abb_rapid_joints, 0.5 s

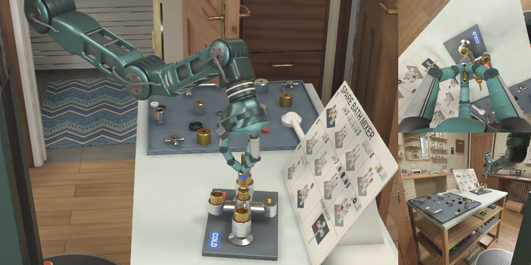R joints 41 67 57 -16 -87 -160, 533 -437 216, 0 0 -100, -41 91 0, 3, tips 0 -10 152, 8 5 153, -8 5 152. Torso joints 617. Base. Camera 382 -1628 956, 4 87 -48, 100 -5 -1
MoveAbsJ [41.3,66.9,57.1,-15.5,-86.8,-159.7], vmax, fine, tool0;
g_MoveTo 2.9;
Set_thumb [0.0,-10.3,151.8];
Set_index [8.4,4.8,152.7];
Set_middle [-8.0,4.6,152.2];
Set_torso [616.9];
Set_base [0.0,0.0,0.0];

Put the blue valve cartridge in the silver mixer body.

MoveAbsJ [41.3,68.1,56.7,-15.5,-87.6,-159.9], vmax, fine, tool0;
g_MoveTo 0.0;
Set_thumb [0.0,-1.5,147.0];
Set_index [-1.4,-4.1,146.6];
Set_middle [0.9,-2.3,146.4];
Set_torso [558.9];
